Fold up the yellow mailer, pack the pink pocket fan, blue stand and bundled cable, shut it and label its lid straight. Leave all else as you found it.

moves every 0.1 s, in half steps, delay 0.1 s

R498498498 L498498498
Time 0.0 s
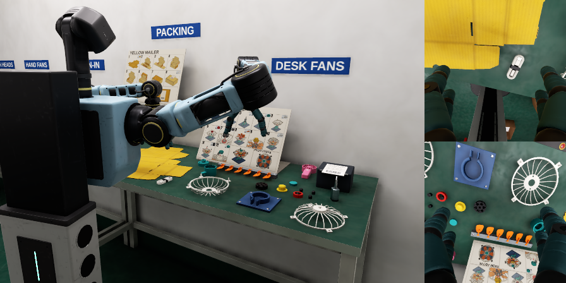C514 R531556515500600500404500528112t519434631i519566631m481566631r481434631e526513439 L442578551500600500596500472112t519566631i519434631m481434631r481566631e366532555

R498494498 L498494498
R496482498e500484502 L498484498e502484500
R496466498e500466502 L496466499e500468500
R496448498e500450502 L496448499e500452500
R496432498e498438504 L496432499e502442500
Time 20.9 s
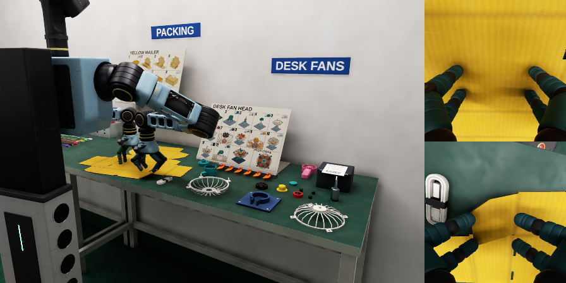C514 R435607553505600498405506532042t519471613i519529613m481529613r481471613e493547508 L407610592501600500405501532083t518550631i519451632m481450631r481550631e331547582

R534510488512500532500 Li500492499
R540530485513500540500t500499500r500499500 Lm500499500
R532540488515500540500r500499501 Lr500502500
R519540494513500538500
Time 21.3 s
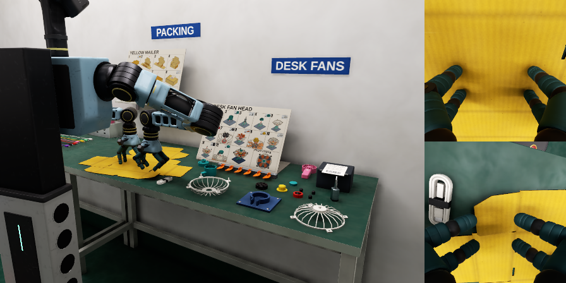C514 R439608551490599503406490532040t519472612i519529613m481529613r481472612e499542495 L407610592500600500405500532083t518550631i519450631m481450631r481550631e332547582

R506528501512500532500
R498516504509500525500
R489506505
R487498506503500508500 Lt501500500
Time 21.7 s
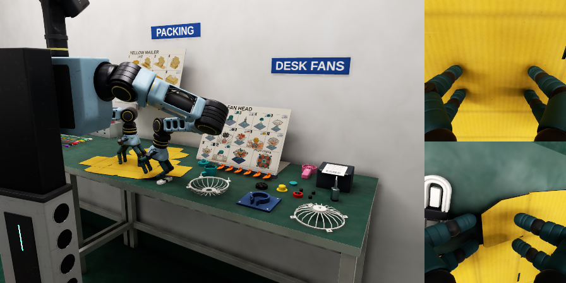C514 R440612551473596509409472531041t519472612i519529613m481529613r481471613e501540489 L407610592500600500405500532087t518550631i519446631m481450631r481550631e332547582

R485484506503500506500 Lt500498500i500504500m500504500r500496500
R485468506503500508500 Lt500494501i500513502m500510501r500490501
R481456506505500511500 Lt500490501i500519502m500515501r500484501
R475452509504500513500 Lt500491501i500516502m500513502r500486501
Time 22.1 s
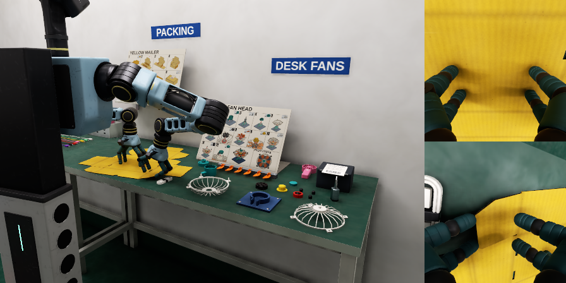C514 R438610552469595510410467530041t519472613i519529613m481529613r481471613e501539488 L407610592500600500405500532089t518551631i519446631m481451630r481550631e332547582

R460456513504500513500 Lt500492501i500513501m500510501r500489501
R447462519504500513500 Lt500496500i500509500m500505500r500494500
R432472524504500515500t500499501 Lt500497500i500506500m500502500r500496500
R424482528504500517500 Lt500499500i500505500m500501500r500498500
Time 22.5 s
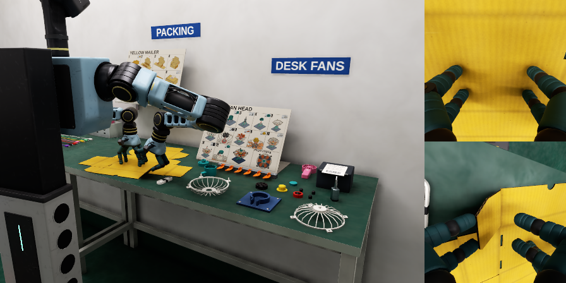C514 R432603554463592513413461529041t519472613i519529613m481529613r481471613e501540490 L407610592500600500405500532081t518548631i519450631m481454631r481547631e332547582

R422494528506500517500 Li500504501m500500501r500499501
R424506526506500517500 Lt500500501i500503501m500500501r500500501
R430522523504500513500 Lm500499501r500501501
R439536520 Lt500501500i500502500
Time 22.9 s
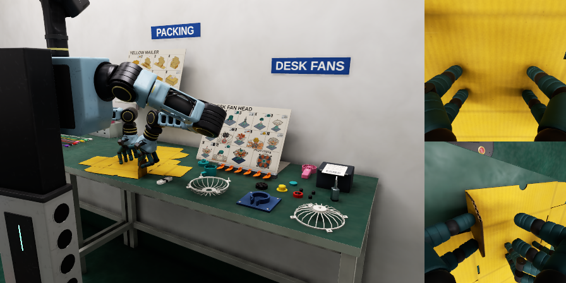C514 R421602558455588515417452528042t519471614i519529613m481529613r481471613e497546496 L407610592500600501405500532082t518548631i519450631m481453631r481547631e332547582

R456544516t500501500 Lm500498500r500502500
R468544512 Li500501500
R481536508t500501499
R490520503
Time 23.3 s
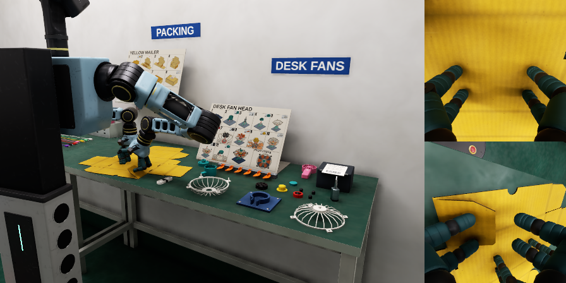C514 R414608560453587515418450528041t519471613i519529613m481529613r481471613e493551499 L407610592500600501405500532082t518548631i519450631m481453631r481547631e332547582

R500478500499500492500
R512436498494500483500
R534404498489500472500
R559398500487500462500e519448543
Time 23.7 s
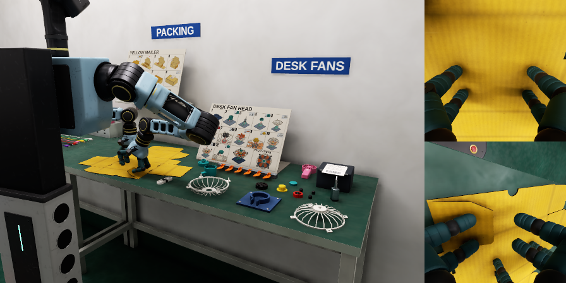C514 R414604560457589514416454528041t519472613i519529613m481529613r481471613e494549501 L407610592500600501405500532082t518548631i519450631m481453631r481547631e332547582

R592422506485500458500 Lm500497500
R619454513485500460500
R639486520486500466500
R648506523489500472500
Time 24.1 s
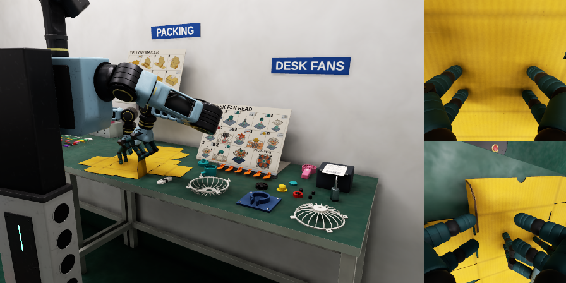C514 R428593561476597508408475531041t519472613i519529613m481529613r481471613e498541504 L407610592500600501405500532082t518548631i519450631m481453631r481547631e332547582

R650522527492500481500
R649530529494500485500
R645542529496500487500
R636552528497500490500
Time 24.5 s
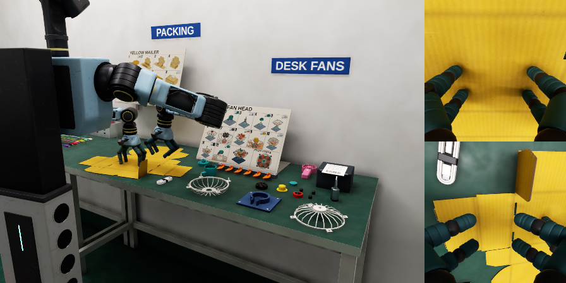C514 R452596565486599504406485532041t519472613i519529613m481529613r481471613e501537499 L407610592500600501405500532082t518548631i519450631m481453631r481547631e332547582

R600570521499500492500
R559582514
R525568507
R506542503
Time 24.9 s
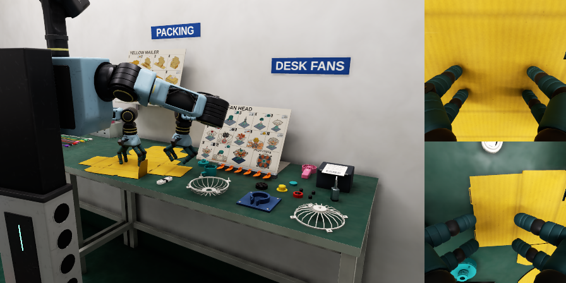C514 R467607568489599503406489532041t519472613i519529613m481529613r481471613e500538498 L407610592500600501405500532082t518548631i519450631m481453631r481547631e332547582

hold
hold
hold
hold
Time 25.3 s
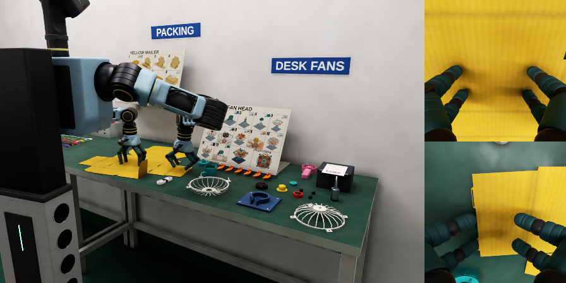C514 R468611569490599503406489532041t519472613i519529613m481529613r481471613e500539498 L407610592500600501405500532082t518548631i519450631m481453631r481547631e332547582

hold
R498516502
R496530503
R493530505
R491520505
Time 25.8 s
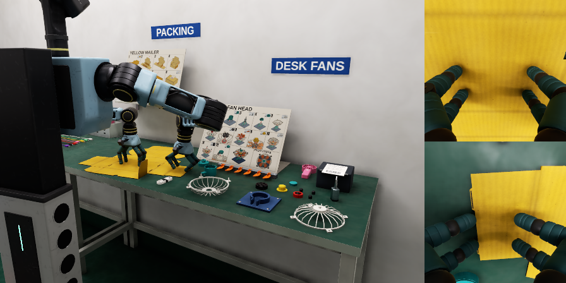C514 R467614569490599503406489532041t519472613i519529613m481529613r481471613e499540498 L407610592500600501405500532082t518548631i519450631m481453631r481547631e332547582

R489508505
R490502503
R490500503
R492498503
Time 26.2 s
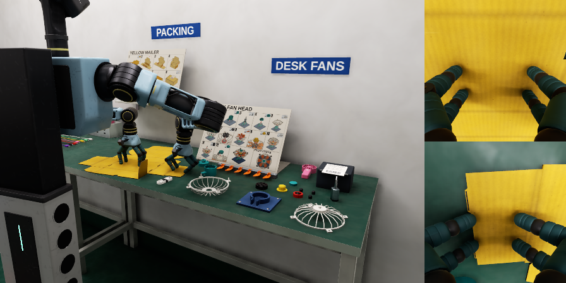C514 R467614569490599503406490532041t519471613i519529613m481529613r481471613e499541499 L407610592500600501405500532082t518548631i519450631m481453631r481547631e332547582

R492494503498500498500
R492490503497500494500
R492484503496500487500
R490478503494500483500r500501499
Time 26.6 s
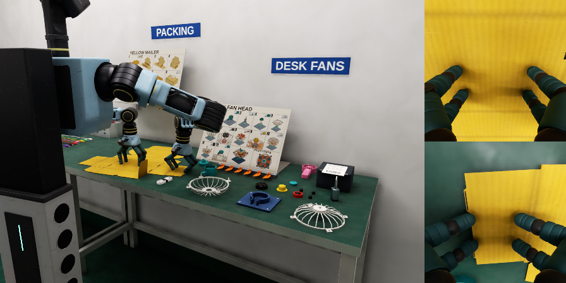C514 R466613569493600502405493532042t519471613i519529613m481529613r481470614e499541500 L407610592500600501405500532082t518548631i519450631m481454631r481547631e332547582

R485472504491500477500
R483468506489500472500
R477466509488500468500
R477468509488500466500e478498558
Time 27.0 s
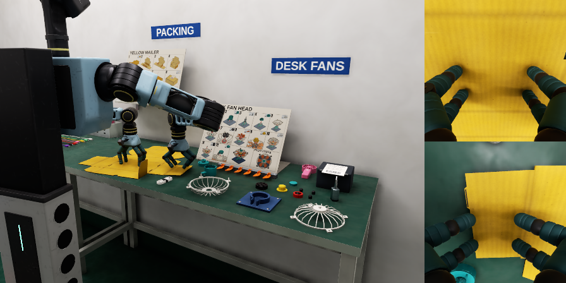C514 R465609570506600497405507532041t519472613i519529613m481529613r481471613e497541505 L407610592500600501405500532082t518548631i519450631m481453631r481547631e332547582

R474468511488500466500
R472472511488500466500
R468474512488500466500
R468478512490500466500
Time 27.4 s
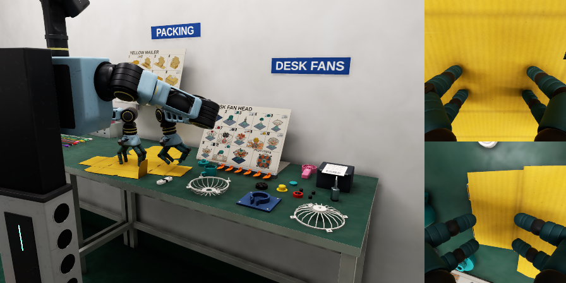C514 R461604571524597491408526531041t519472613i519529613m481529613r481472613e492541515 L407610592500600501405500532082t518548631i519450631m481453631r481547631e332547582

R472484511491500473500
R483488506
R504492501500500500500
R524490499504500517500
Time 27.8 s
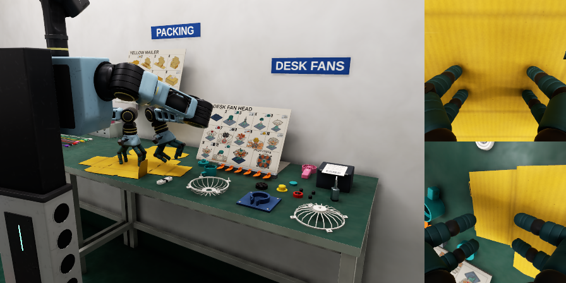C514 R458602572535593488412537530041t519472613i519529613m481529613r481472613e488542521 L407610592500600501405500532082t518548631i519450631m481453631r481547631e332547582

R527490528509500527500
R518490565512500534500
R503492601513500536500
R491496620513500538500
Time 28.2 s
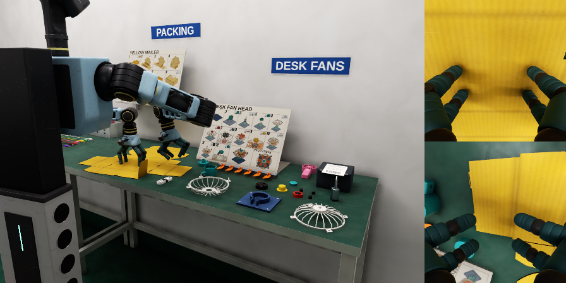C514 R461601579519598493407521531041t519472613i519529613m481529613r481472613e491540519 L407610592500600501405500532082t518548631i519450631m481453631r481547631e332547582

R482512623515500538500
R475530614515500540500
R473552583515500536500
R473564551512500530500
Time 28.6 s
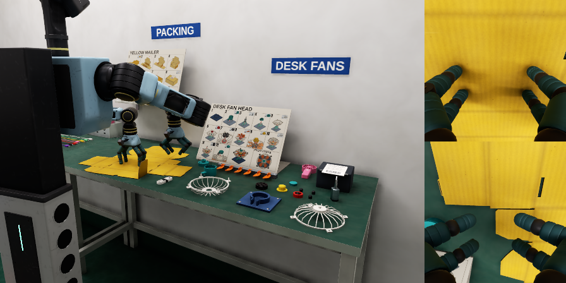C514 R458604597498600499405499532041t519472613i519529613m481529613r481472613e484542526 L407610592500600501405500532082t518548631i519450631m481453631r481547631e332547582

R481554524510500517500
R489532511507500509500
R494514503
hold
